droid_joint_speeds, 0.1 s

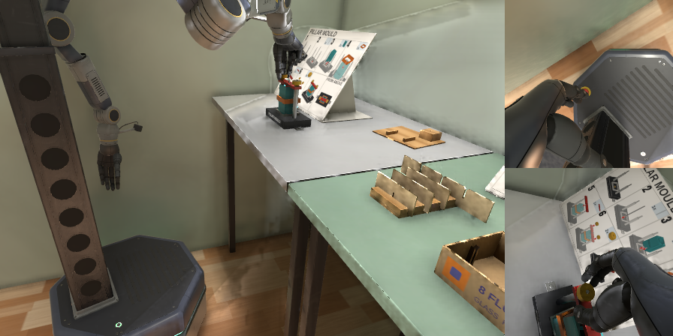R joints 43 39 -72 83 38 -59 -2, 549 -131 940, 0 -1 -100, 87 50 -1, 35, tips 15 22 124, 24 72 125, 6 72 126, -10 40 64, -22 39 58. L joints 12 -21 5 39 16 -29 54, 43 153 564, -16 -71 -69, 2 -70 72, 96, tips 15 12 123, 21 -106 124, 4 -106 125, -13 -107 122, -28 -104 102. Torso joints 720. Base. Camera -106 -953 1109, 50 75 -43, 84 -55 1

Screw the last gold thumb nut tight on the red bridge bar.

[-0.29, 0.54, 0.11, -0.84, 1.86, -0.32, -2.55, 0.63, 0.000, 0.000, 0.000, 0.000, 0.000, 0.000, 0.000, 0.000, 0.000, 0.000, -0.001, 0.011, 0.000, 0.000, 0.000, 0.00, 0.00, 0.00, 0.00, 0.00, 0.00, 0.00, 0.00, 0.000, 0.000, 0.000, 0.000, 0.000, 0.000, 0.000, 0.000, 0.000, 0.000, 0.000, 0.000, 0.000, 0.000, 0.000, 0.000, 0.000, 0.000, 0.00]
